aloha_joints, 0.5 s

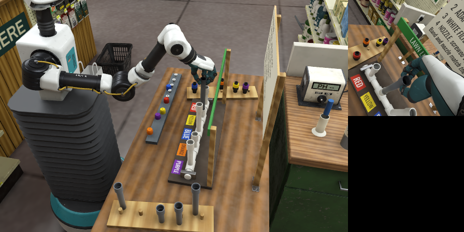R joints 75 -12 73 6 -105 -11, 667 -85 233, 3 4 -100, 91 41 4, 17, tips 13 33 123, 24 66 125, 4 63 124, -10 43 56, -22 42 51. Torso joints 267. Base. Camera 710 -1073 906, -12 75 -65, 99 14 -3
[1.316, -0.208, 1.271, 0.113, -1.826, -0.185, 0.17, 0.013, 0.033, 0.123, 0.024, 0.066, 0.125, 0.004, 0.063, 0.124, -0.010, 0.043, 0.056, -0.022, 0.042, 0.051, 0.267, 0.000, 0.000, 0.000]

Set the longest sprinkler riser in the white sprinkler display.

[1.335, -0.208, 1.248, 0.115, -1.845, -0.179, 0.02, 0.019, 0.067, 0.107, 0.021, 0.048, 0.118, 0.005, 0.047, 0.117, -0.010, 0.043, 0.056, -0.022, 0.042, 0.051, 0.266, 0.000, 0.000, 0.000]
